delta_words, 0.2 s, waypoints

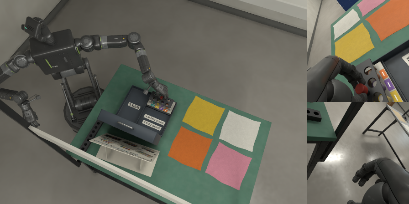R -842 1631 659, 0 100 0, 30 0 -96, 36, tips 15 21 124, 23 72 126, 6 73 126, -10 40 66, -22 39 59. L 44 1627 847, 0 100 0, -93 0 36, 13, tips 16 -31 124, 24 -60 126, 7 -60 125, -10 -43 56, -22 -42 51. Base. Camera 2564, -1 90 45, 100 1 0

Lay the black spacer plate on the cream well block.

R left 1 open 1t500500500i500501500m500501499r500500500l500500500 L left 2 down 12 away 1 tipnear 2 ccw 1 tipright 2 close 13t503483494i498509497m500506497r500500500l501502501 B500500500
